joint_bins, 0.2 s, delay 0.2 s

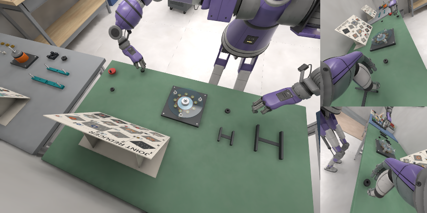R joints 32 100 -43 68 155 -74 -119, 305 -564 43, 0 0 -100, 34 94 0, 35, tips 15 22 124, 24 72 125, 6 71 125, -10 40 66. L joints 139 57 -123 128 82 -35 13, 419 99 102, 0 0 -100, -50 87 0, 35, tips 15 -22 124, 24 -72 125, 6 -71 125, -10 -40 66. Torso joints 419. Base. Camera 840 -165 696, -42 -24 -88, -36 93 -8

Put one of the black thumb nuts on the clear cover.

127 123 128 126 125 130 127 61 128 129 128 128 126 128 128 126 128 128 128 128 128 128 128 128 128 128 128 93 128 128 128 128 128 128 128 128 128 128 128 128 128 128 128 128
